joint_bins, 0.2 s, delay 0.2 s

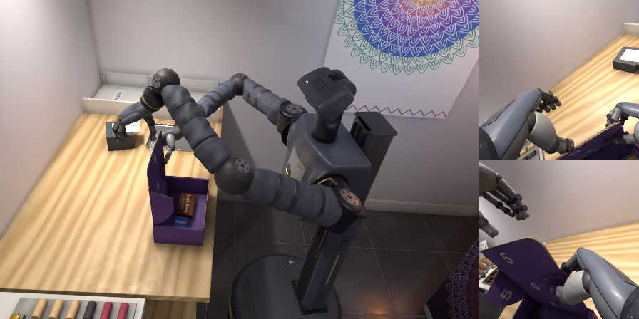R joints 88 67 -89 119 62 -24 102, 555 -130 1038, 14 87 -46, 99 -16 -1, 2, tips 15 30 124, 21 47 124, 5 47 125, -12 48 121, -28 49 109. L joints 113 1 -77 57 78 -88 45, 613 -73 1183, -5 -2 -100, -98 22 4, 70, tips 15 -4 125, 21 -89 126, 4 -89 125, -13 -90 122, -28 -92 108. Torso joints 626. Base. Camera 523 846 1834, -19 -76 -62, -98 17 9

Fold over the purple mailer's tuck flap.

136 126 125 122 166 116 112 0 128 128 128 128 128 128 128 128 128 128 128 128 128 128 128 126 140 123 161 127 126 149 187 128 128 128 128 128 128 128 128 128 128 128 128 128 128 128 128 128 128 128
